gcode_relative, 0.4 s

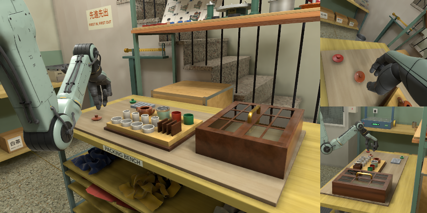R 527 218 90, 0 -1 -100, 90 44 -1, 30, tips 20 32 149, 31 81 150, 8 81 150, -13 48 80. Base. Camera -151 -499 351, 82 49 -29, 50 -87 -5

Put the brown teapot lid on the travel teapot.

G91 G1 X-6.0 Y30.8 Z-16.8 A0.0 B-0.1 C3.8 S31.2
